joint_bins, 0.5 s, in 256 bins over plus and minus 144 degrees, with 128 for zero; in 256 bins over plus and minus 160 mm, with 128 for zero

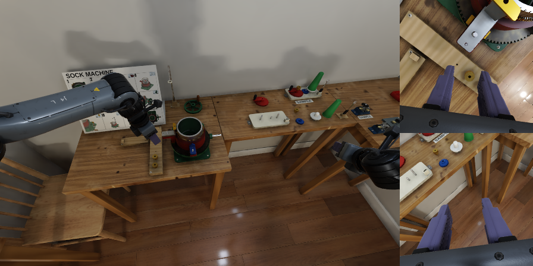R joints 103 72 -105 112 -60 -38 -38, 582 -443 228, 69 -28 -67, -37 -93 0, 45. L joints 106 32 -121 76 -60 19 -89, 620 242 140, 11 -13 -98, -72 -70 1, 36. Torso joints 599. Base. Camera 234 8 715, 60 7 -80, 11 -99 0

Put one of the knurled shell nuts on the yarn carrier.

128 128 128 128 128 128 128 121 124 127 129 128 124 124 144 97 128 128 128 128
